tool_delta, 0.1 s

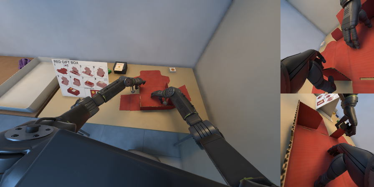R 135 679 430, 0 100 2, -77 -1 64, 81, tips 12 -10 103, 18 89 104, 3 89 106, -10 90 102, -23 87 86. L 5 632 534, 13 97 22, -81 23 -53, 29, tips 13 -11 91, 13 -67 91, 5 -37 63, -8 -34 56, -18 -33 50. Base. Head 16 54. Camera 1473, 0 81 59, 100 0 0

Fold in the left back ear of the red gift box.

R503496516507502500500t500500500i500500500m500500501r500500501l499501499 L488502505489505521501t500500500i500499500m500500500r500500500l500500500 B500500500
